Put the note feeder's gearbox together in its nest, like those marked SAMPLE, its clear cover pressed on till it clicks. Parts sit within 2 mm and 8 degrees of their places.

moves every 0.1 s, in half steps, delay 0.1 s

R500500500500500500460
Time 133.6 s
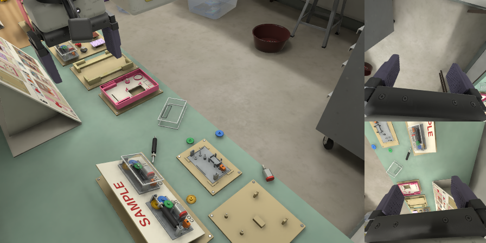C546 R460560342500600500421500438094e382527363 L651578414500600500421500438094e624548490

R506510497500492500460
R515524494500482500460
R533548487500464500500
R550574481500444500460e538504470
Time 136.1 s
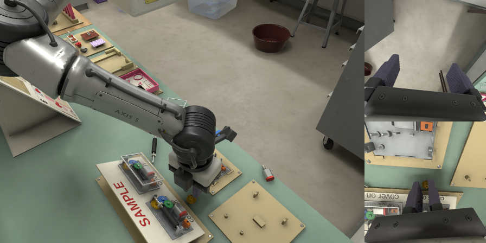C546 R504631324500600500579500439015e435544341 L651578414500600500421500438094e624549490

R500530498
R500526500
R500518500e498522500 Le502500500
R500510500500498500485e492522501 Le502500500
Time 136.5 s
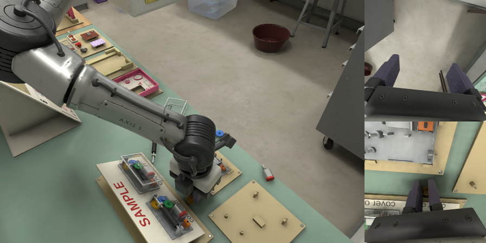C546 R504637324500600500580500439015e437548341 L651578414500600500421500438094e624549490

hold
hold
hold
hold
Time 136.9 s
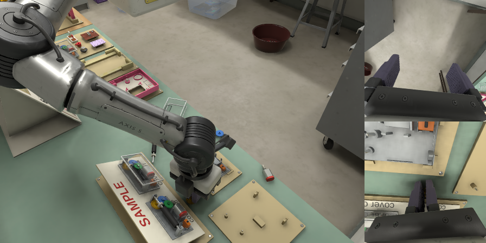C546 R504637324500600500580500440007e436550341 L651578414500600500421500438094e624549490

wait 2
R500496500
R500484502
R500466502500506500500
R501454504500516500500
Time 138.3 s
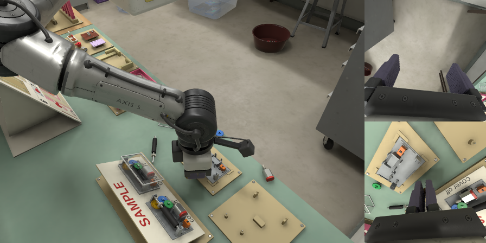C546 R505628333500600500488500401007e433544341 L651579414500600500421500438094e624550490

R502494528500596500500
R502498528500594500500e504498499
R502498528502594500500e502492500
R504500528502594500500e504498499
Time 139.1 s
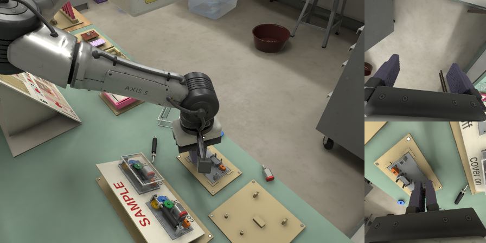C546 R506627344500600500403500477007e433543341 L651579414500600500421500438094e624549490

R500510502500506500500
R500508500
hold
hold
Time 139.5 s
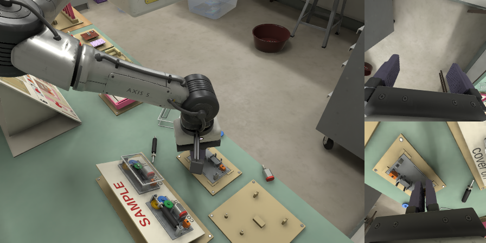C546 R506629345500600500401500486007e434545341 L651578414500600500421500438094e624549490

R500500500
R500502500500502500500
R500506500
R500508500
R500512500
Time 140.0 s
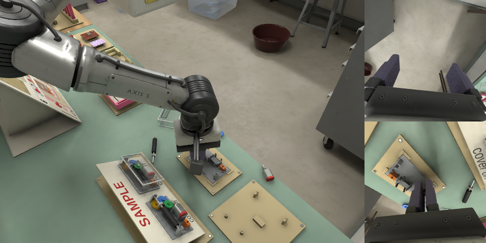C546 R506630345500600500401500487007e434545341 L651578414500600500421500438094e624549490

R500516500
R500516502
R500514500
R500510500
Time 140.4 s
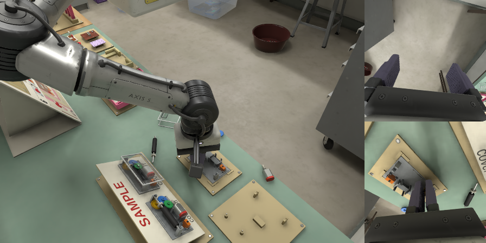C546 R506633345500600500401500487007e435547341 L651578414500600500421500438094e624549490

hold
R500502500
hold
hold
R500502500498500500510
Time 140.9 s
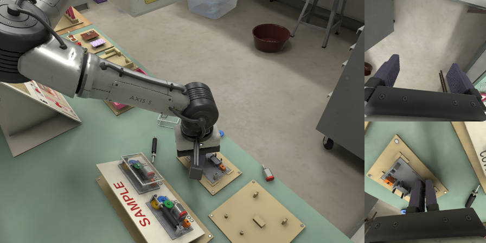C546 R506634345500600500401500487007e435548341 L651578414500600500421500438094e624549490

R500502500498500500505
hold
hold
R500496500
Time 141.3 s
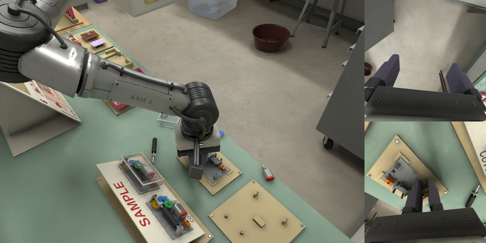C546 R506634345500600500401500487012e435547341 L651578414500600500421500438094e624549490

R498488500
R500474502
R505458503500496500500
R517454518500486500500
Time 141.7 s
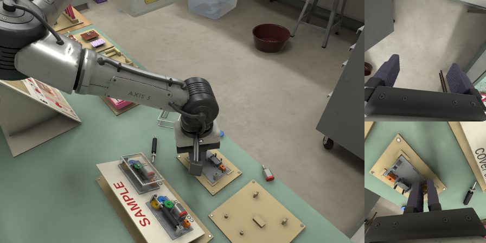C546 R506629345500600499401500486012e434545341 L651579414500600500421500438094e624549490

R532464538500470500500e528478500
R549478562502452500503e555482501
R563492578502438500500e573490502
R564504580500436500500e586500506
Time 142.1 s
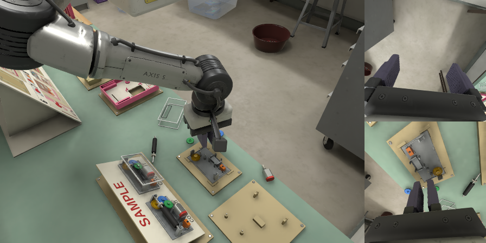C546 R516624357500600500411500455012e444541341 L651579414500600500421500438094e624549490

R556512571500444500500
R539520547500462500500
R517528522500482500500
R503528506
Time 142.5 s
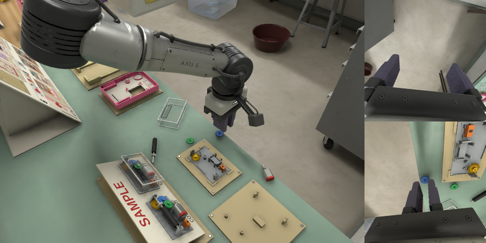C546 R524627367500600500427500431015e455543342 L651578414500600500421500438094e624549490

R498518500
R498508498
R500502498
hold
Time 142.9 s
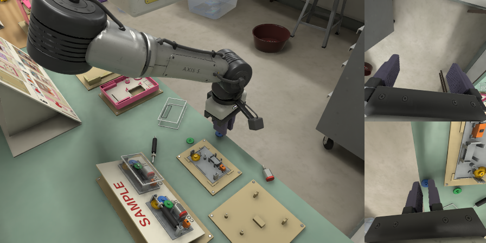C546 R524630367500600500428500431015e457546342 L651578414500600500421500438094e624549490

hold
R500516500
R500530500
R500530500
R500522500
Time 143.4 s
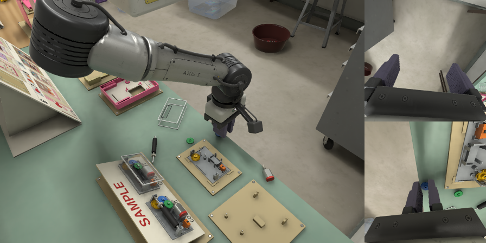C546 R524633367500600500428500431015e457548342 L651578414500600500421500438094e624549490

R500514500
hold
hold
R500502500500500500485
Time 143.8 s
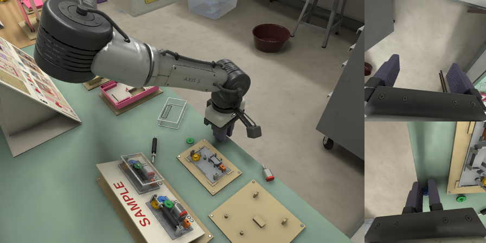C546 R524636367500600500428500431015e458550342 L651578414500600500421500438094e624549490

hold
hold
hold
hold
hold
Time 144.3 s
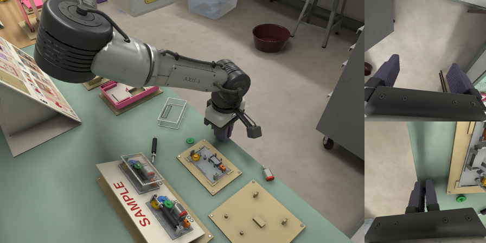C546 R524636367500600500428500431007e458550342 L651578414500600500421500438094e624549490

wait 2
R500496500
R500484500
R495468495
R485458482e473470496
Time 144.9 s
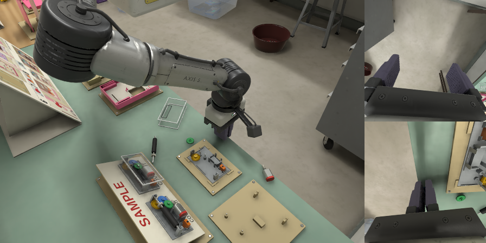C546 R524635367500600500428500431006e457549342 L651579415500600500421500438094e624549490

R468460458e455470494
R448474430e432478493
R441488423e426486494
R451496436
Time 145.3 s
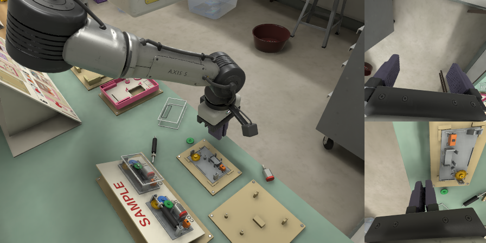C546 R518628359500600500428500431006e447543341 L651578414500600500421500438094e624549490

R470502460
R485510482
R495510495
hold
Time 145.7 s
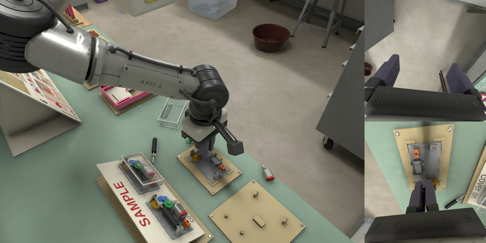C546 R510628349500600500428500431006e439543341 L651579414500600500421500438094e624549490

R500504500
hold
hold
hold
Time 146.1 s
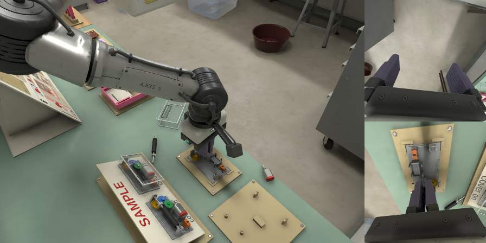C546 R510629349500600500428500431006e439544341 L651578414500600500421500438094e624549490

R502502498
R504504497
R504508499
R502510500
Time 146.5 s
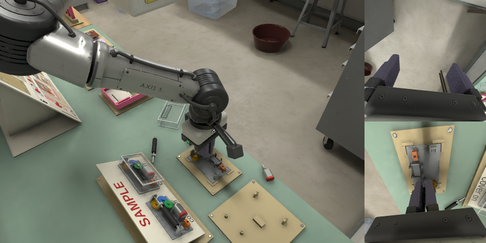C546 R511630349500600500428500431006e439544341 L651578414500600500421500438094e624549490

R500514500
R498518500
R498522500
R498524500
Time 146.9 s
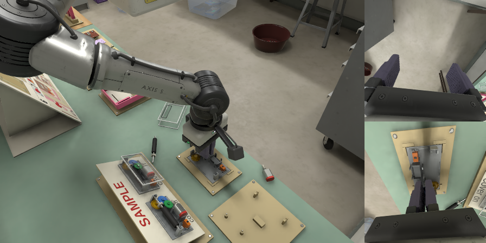C546 R511630349500600501428500431006e440545341 L651578414500600500421500438094e624549490

R498526500
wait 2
R500512500
R500502500
R502496500
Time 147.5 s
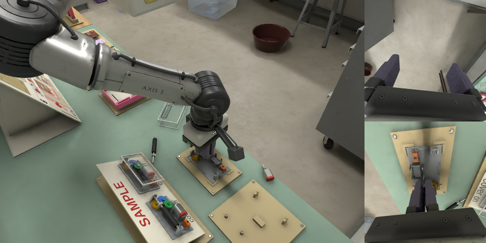C546 R511630349499600501428500431006e440545341 L651579414500600500421500438094e624549490

R502494500
R500488500
R500486500
hold
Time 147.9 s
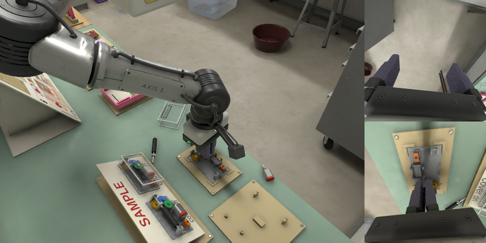C546 R511628349500600500428500431006e439544341 L651578414500600500421500438094e624549490

hold
R500502500
R500504500
R500504500
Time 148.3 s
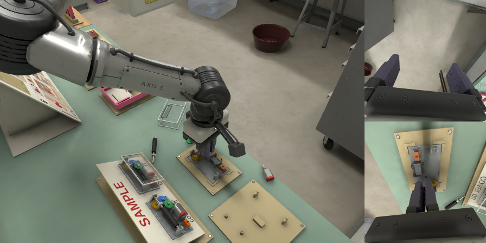C546 R511628349500600500428500431006e439544341 L651578414500600500421500438094e624549490

R500504500
hold
hold
hold
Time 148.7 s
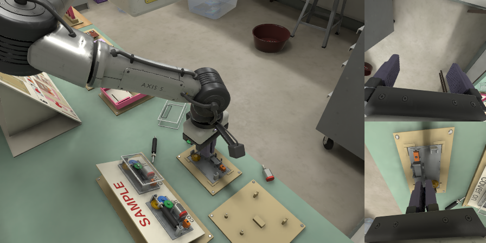C546 R511629349500600500428500431006e439544341 L651578414500600500421500438094e624549490

R496500501500508500500
R492500501500516500500
R494502501
R498506500
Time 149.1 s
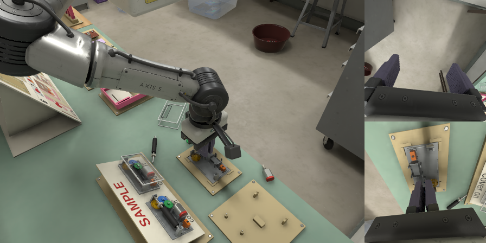C546 R510629349500600500423500436006e438545341 L651578414500600500421500438094e624549490

R500510500e508500501
R500512500
R500514500
R500516500
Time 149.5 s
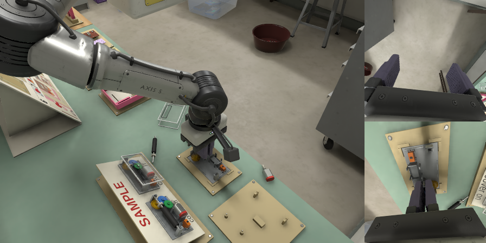C546 R510631349500600500423500436006e439545341 L651578414500600500421500438094e624550490

R500516500
R500510500
hold
hold
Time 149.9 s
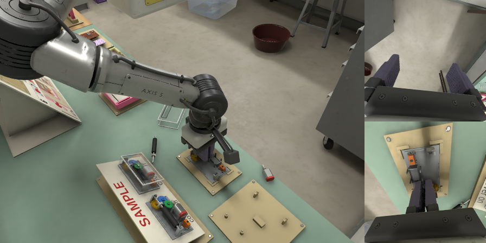C546 R510633348500600500423500436006e440546341 L651578414500600500421500438094e624550490

R498508502502502502500
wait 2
R498504502500502500510
R496504503500500500505
hold
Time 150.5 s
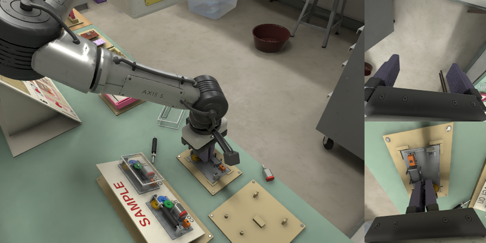C546 R510633348500600500423500436006e440546341 L651578414500600500421500438094e624550490

hold
R498504500
R500502500
hold
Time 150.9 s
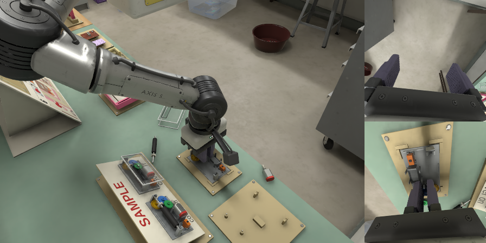C546 R510633349500600501423500436011e440547341 L651578414500600500421500438094e624550490

R500494500
R500482502
R499464504498500498500
R495456511495498497503
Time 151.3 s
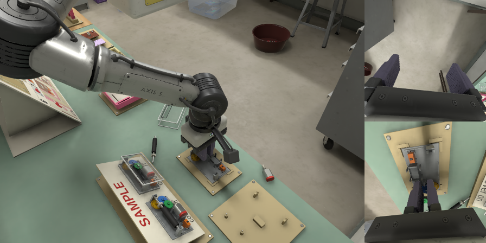C546 R510629349500600500423500436011e438545341 L651578414500600500421500438094e624550490

R484462530489494491500
R475478554484488484500
R470500561481486482500e466500503
R475516554484488484500e480506501
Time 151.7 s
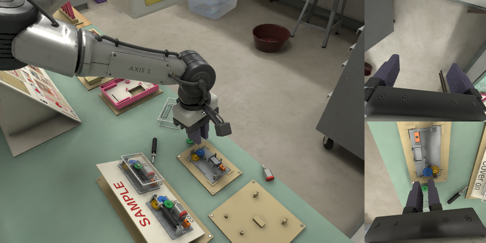C546 R506624357509599491427500431014e433542341 L651578414500600500421500438094e624550490

R488524530490492489500e496516501
R495526511
R498522500500500500500
R500512500
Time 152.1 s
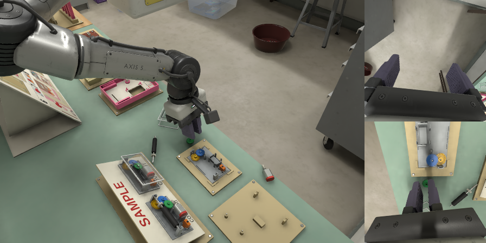C546 R504629362515598486430500428014e430544341 L651578414500600500421500438094e624550490

hold
hold
hold
R502516498e496520499
R503528495e498538498
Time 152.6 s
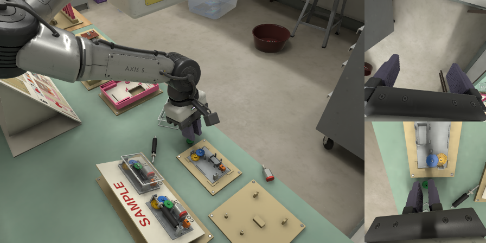C546 R504630362515598486430500428014e431547341 L651578414500600500421500438094e624550490

R503530495e500534500
R504522497
R502512498
R502504498
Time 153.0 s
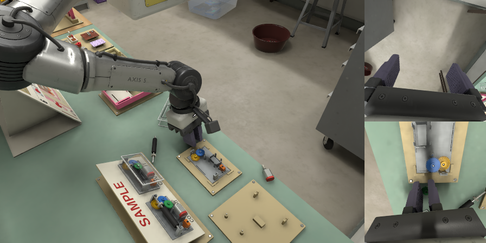C546 R504636362515598486430500428014e431552341 L651579415500600500421500438094e624550489

hold
R500502500500500500486
hold
hold
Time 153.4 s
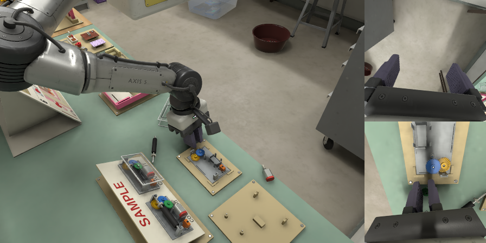C546 R505636361515598486430500428014e431552341 L651578414500600500421500438094e624550489

hold
hold
hold
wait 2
R500490500
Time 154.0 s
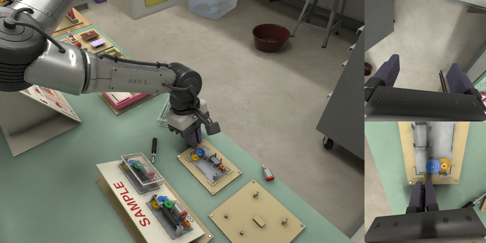C546 R505636361515598486430500428006e431552341 L651578414500600500421500438094e624550489

R502476498
R506462487
R515458474
R529464450
